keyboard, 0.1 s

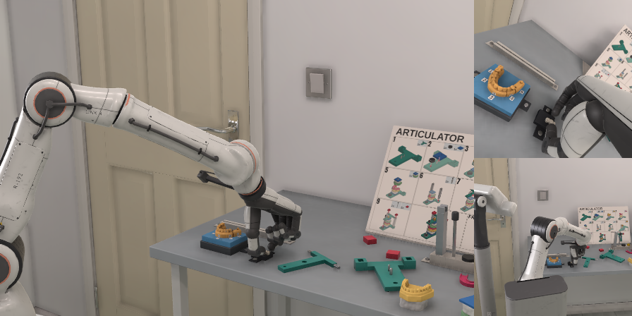R 56 681 1736, -1 100 0, 65 1 76, 8, tips 24 46 154, 25 87 157, 9 62 105, -14 57 94, -30 56 85. Base. Camera 692, -1 25 97, 100 2 0

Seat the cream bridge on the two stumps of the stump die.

> x3 thumb 0 3 0 index 0 -2 0
